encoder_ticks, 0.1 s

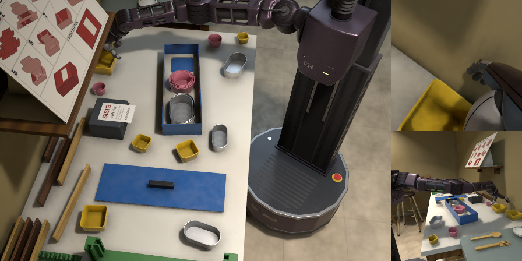R joints 52 74 -47 38 62 -47 31, 425 -726 60, 10 -4 -99, 47 -88 8, 81, tips 13 -31 89, 18 110 90, 3 110 91, -11 111 88, -26 105 70. Torso joints 592. Base. Camera 1166 309 1196, -48 -37 -79, -62 79 0
2644,2888,1510,2485,2756,1511,2406,81,13,-31,89,18,110,90,3,110,91,-11,111,88,-26,105,70,592,0,0,2048

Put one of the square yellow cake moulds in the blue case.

2615,2878,1511,2473,2764,1544,2412,81,13,-32,89,18,110,90,3,110,91,-11,111,88,-26,105,69,592,0,0,2048
